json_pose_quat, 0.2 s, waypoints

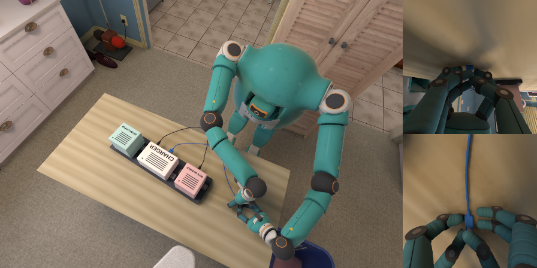R 528 105 829, 4 -2 -100, -85 52 -4, 21, tips 0 -20 130, 12 18 130, -12 19 130. L 542 121 861, -40 -65 -64, 85 -53 0, 0, tips 0 6 145, 12 -3 146, -12 -3 146. Base. Camera 779 -17 1752, -44 -18 -88, -50 86 7
{"right": {"position": [0.528, 0.105, 0.829], "rotation": [0.014, -0.490, 0.871, -0.017], "gripper": 0.021, "thumb": [0.000, -0.020, 0.130], "index": [0.012, 0.018, 0.130], "middle": [-0.012, 0.019, 0.130]}, "left": {"position": [0.542, 0.121, 0.861], "rotation": [0.208, 0.792, 0.440, -0.370], "gripper": 0.000, "thumb": [0.000, 0.006, 0.145], "index": [0.012, -0.003, 0.146], "middle": [-0.012, -0.003, 0.146]}, "base": [0.000, 0.000, 0.000]}

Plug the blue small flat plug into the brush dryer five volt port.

{"right": {"position": [0.529, 0.103, 0.829], "rotation": [0.014, -0.489, 0.872, -0.019], "gripper": 0.014, "thumb": [0.000, -0.015, 0.130], "index": [0.012, 0.014, 0.131], "middle": [-0.012, 0.014, 0.131]}, "left": {"position": [0.542, 0.121, 0.858], "rotation": [0.207, 0.792, 0.440, -0.370], "thumb": [0.000, 0.005, 0.144], "index": [0.012, -0.002, 0.146], "middle": [-0.012, -0.002, 0.146]}}
